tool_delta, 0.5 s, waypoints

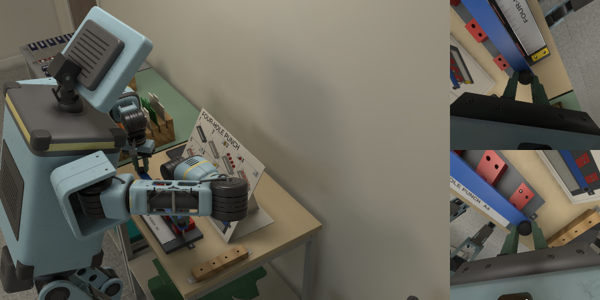R -189 1174 1193, 0 100 -1, 100 0 -4, 27. L -357 1174 1473, -1 100 0, -97 -1 24, 26. Base. Camera 1280, -2 60 80, 100 4 0

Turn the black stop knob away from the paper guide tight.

R500501500499500626473 L500499500501500627474 B500500500
